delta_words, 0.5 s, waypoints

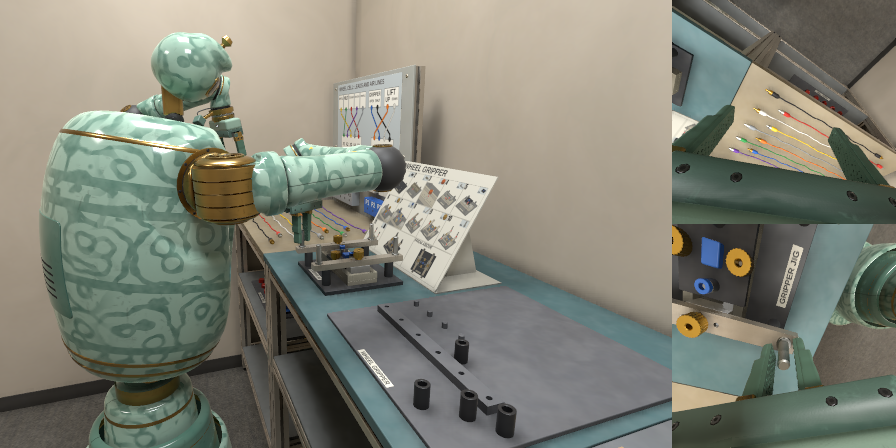R -87 296 1065, 0 100 0, -64 0 -77, 22. L -305 115 1269, 16 98 13, -65 0 76, 110. Base. Camera 388, 0 24 97, 100 0 0

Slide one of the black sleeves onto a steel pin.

R right 31 up 57 near 47 ccw 6 L right 0 B500500500
